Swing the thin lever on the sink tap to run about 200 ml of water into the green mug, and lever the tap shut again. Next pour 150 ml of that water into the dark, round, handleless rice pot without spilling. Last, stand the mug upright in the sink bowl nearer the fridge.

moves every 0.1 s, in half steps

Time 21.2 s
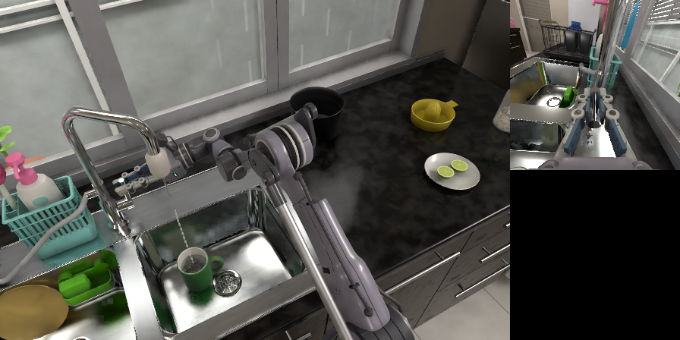C546 R416663397411518459457490590011

R493500517471500486500
R494500515474500488500
R496502509483500493500
hold
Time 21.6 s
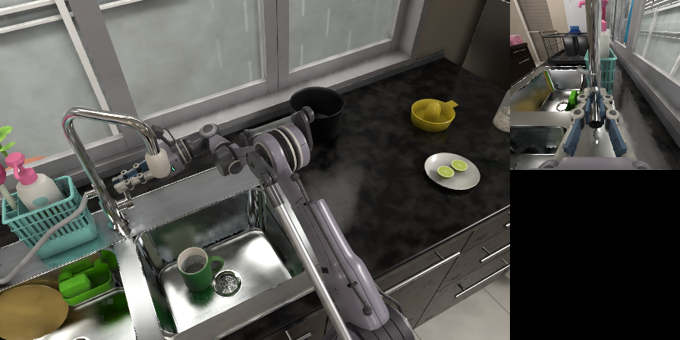C546 R415663398412518456456503590011

hold
hold
R497500508494502498533
hold
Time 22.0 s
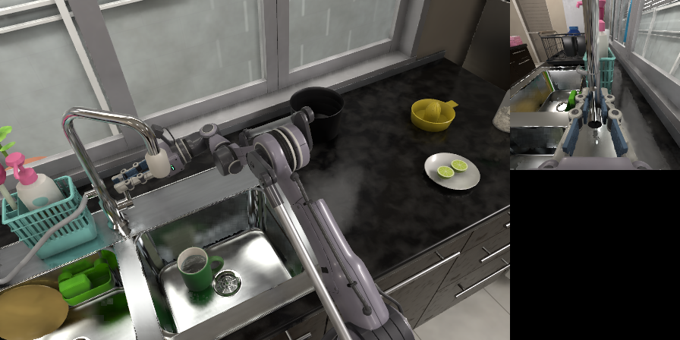C546 R415663399412517456456505590025

hold
hold
R503500500
R512498504
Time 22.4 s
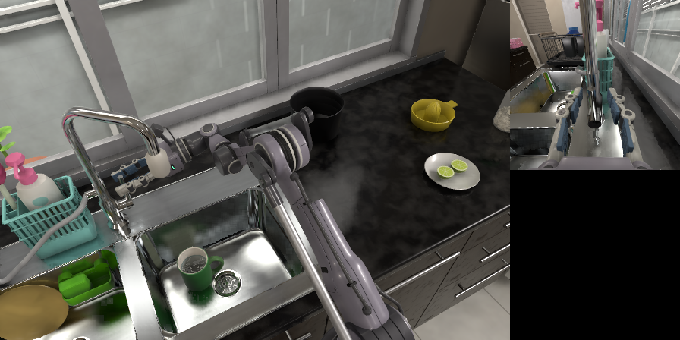C546 R415663399412517456456507590044

R526496509503502500500
R549492518506502502500
R568490519510500500510
R580500502514498491500
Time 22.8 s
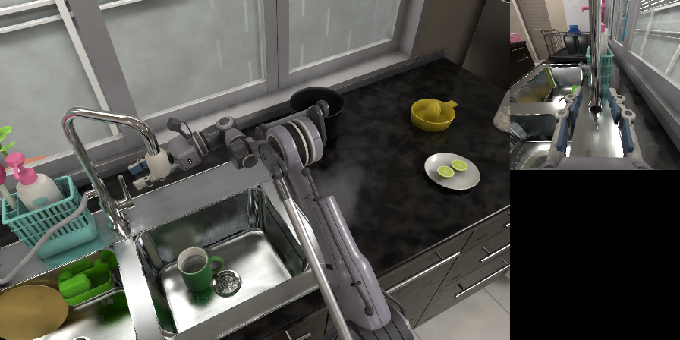C546 R425662403411519457457503590045

R582512478516498482521
R580520462516500475500
R573524454515500469513
R569526449515500466500
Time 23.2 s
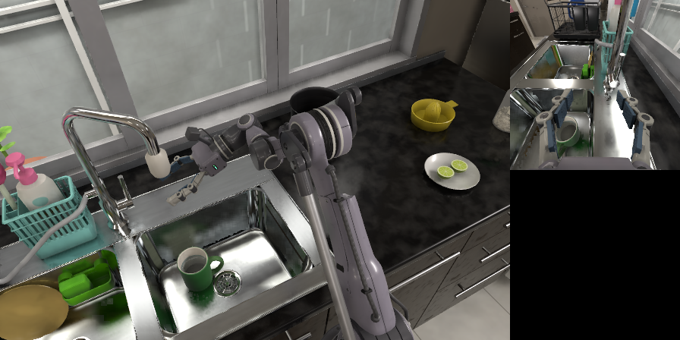C546 R445666394418542461457500590078

R568526451516498467511
R564530453516498467500
R556534454516500467507
R541542461516500467500
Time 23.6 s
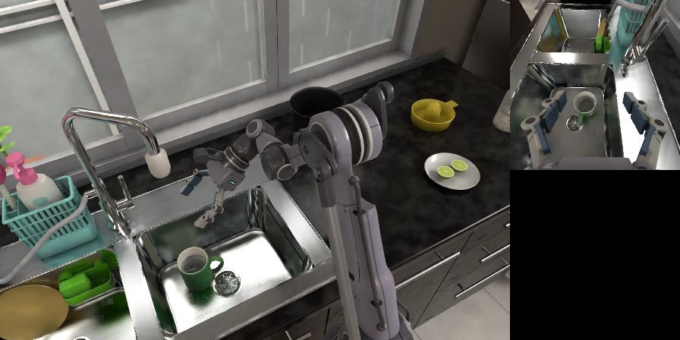C546 R458673383431565468457500590094

R527550466515500466500
R511560471515500466500
R498568479516498467500
R487570483515498469500
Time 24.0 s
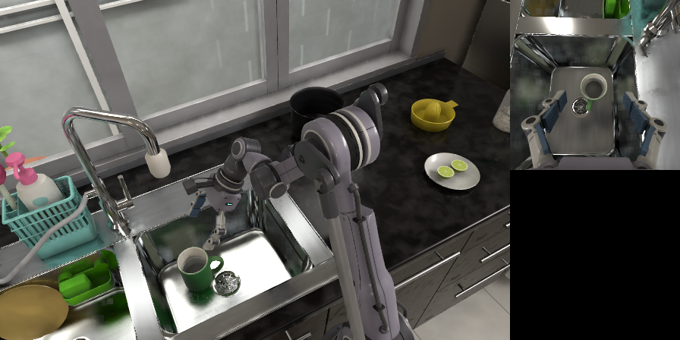C546 R460685378448582475457500590094

R482566487513500472503
R485548489509500481503
R491528496505500489500
R497512498504500495500
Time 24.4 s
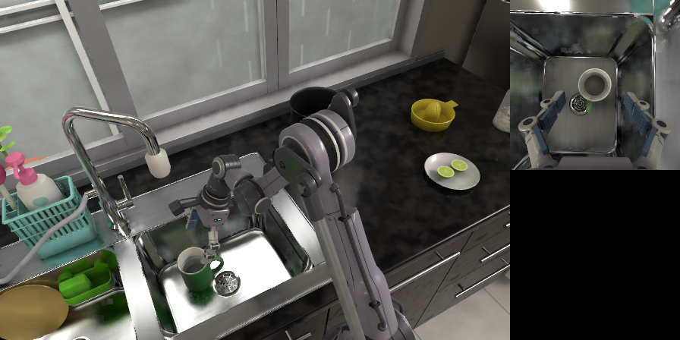C546 R457696376461590481457500590097

R498504499
hold
hold
hold
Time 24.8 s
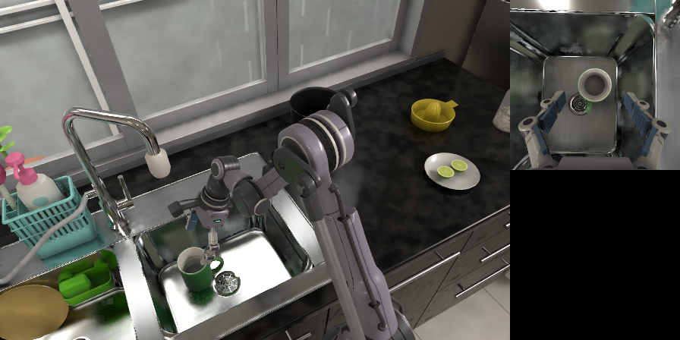C546 R456696376462591482457500590097

R497510498
R492524494
R486542492
R483556490
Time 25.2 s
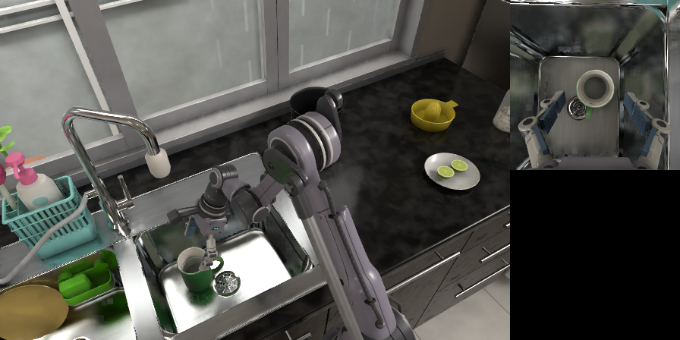C546 R454704375461590482457500590097

R484556491
R487550493
R489548495
R489546495
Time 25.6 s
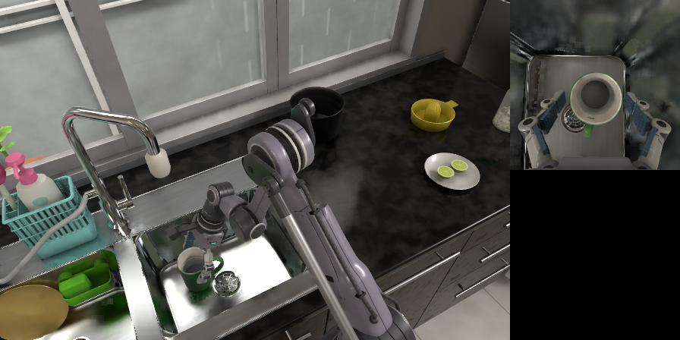C546 R452714373461590482457500590097

R491538496
R492528497
R497514498
R500504500
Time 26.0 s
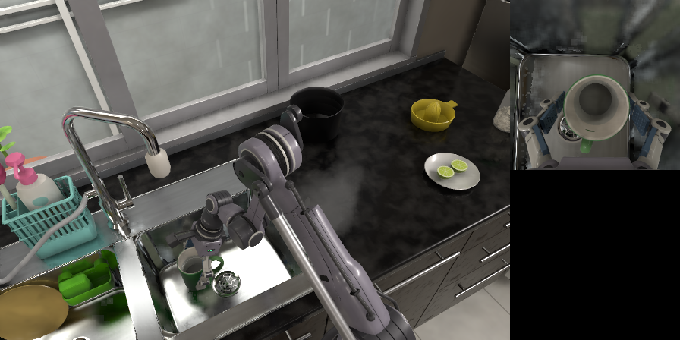C546 R450720372461590482457500590097

hold
R500500500498500499460
R500500500498500499460
R500500500500500500460
